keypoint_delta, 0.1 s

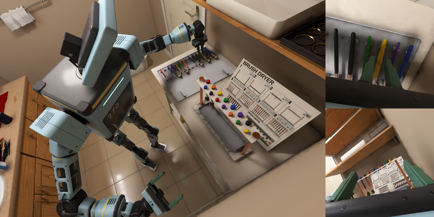R -104 684 75, 77 -45 45, 61 31 -73, 99. L 143 849 1081, 8 100 3, 90 -9 43, 22. Base. Camera 906, -17 82 54, 98 20 0

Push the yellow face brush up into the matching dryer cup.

R500500500 L504521498501500500501500500 B500500500
